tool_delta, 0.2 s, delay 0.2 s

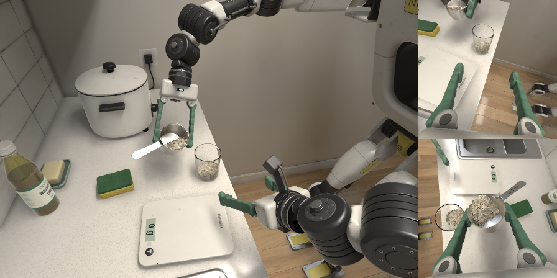R -91 420 495, -10 79 -61, -95 -26 -18, 76. L 104 461 359, -32 60 73, 92 0 40, 116. Camera 1471, 1 64 77, 100 -2 0

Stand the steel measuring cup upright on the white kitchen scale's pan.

R528498530478496529479 L456525427499500500500
